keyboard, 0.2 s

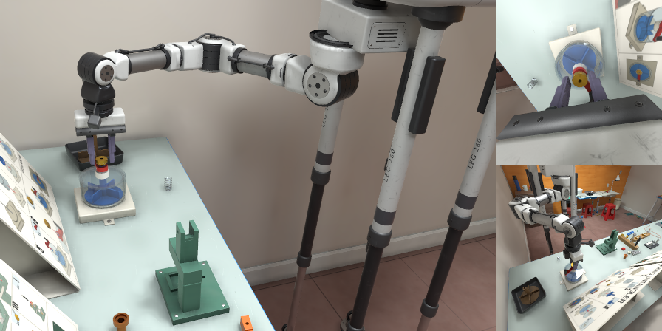R -308 604 1082, 0 100 -1, -93 -1 -36, 34. Base. Camera 743, 4 48 88, 100 -8 0

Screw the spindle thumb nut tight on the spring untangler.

> q22
